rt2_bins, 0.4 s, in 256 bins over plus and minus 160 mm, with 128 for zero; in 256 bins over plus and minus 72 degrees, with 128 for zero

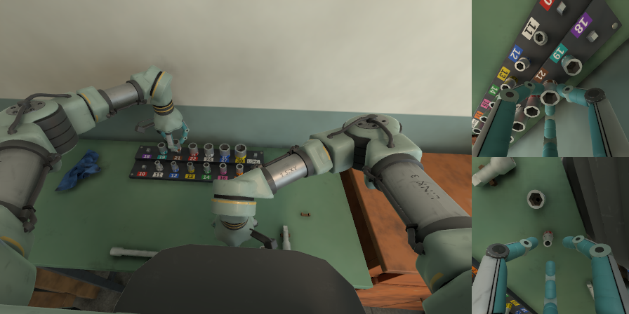R 291 21 65, 0 0 -100, -55 84 0, 46, tips 0 -31 146, 27 15 146, -27 16 146. L 611 254 85, 0 0 -100, 36 93 0, 23, tips 0 19 145, 17 -10 145, -17 -10 145. Base. Camera 104 7 645, 63 4 -78, 6 -100 0

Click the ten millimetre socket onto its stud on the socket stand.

0 129 126 128 128 128 128 172 128 128 128 128 128 128 128 128 128 128 127 128 128 128 128 241 128 129 129 128 128 128 127 129 129 128 128 128
